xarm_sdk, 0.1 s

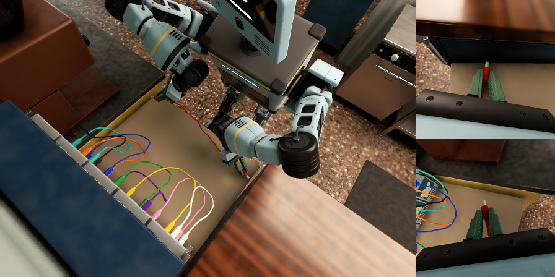R 394 -208 170, 35 -57 -75, -88 -46 -6, 14. L 380 212 30, 17 70 -70, 97 -24 -1, 14. Base. Camera 734 234 899, -39 -23 -89, -61 79 7
right.set_servo_cartesian([393.8, -207.5, 170.2, -175.2, -41.5, -65.6])
right.set_gripper_position(106)
left.set_servo_cartesian([379.6, 211.8, 30.2, -179.5, -45.7, 75.8])
left.set_gripper_position(106)
base.move(0.0, 0.0, 0.0)

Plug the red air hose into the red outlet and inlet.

right.set_servo_cartesian([410.4, -184.0, 189.3, -173.2, -40.9, -60.9])
right.set_gripper_position(0)
left.set_servo_cartesian([387.5, 202.1, 72.3, -181.6, -45.0, 71.8])
left.set_gripper_position(0)
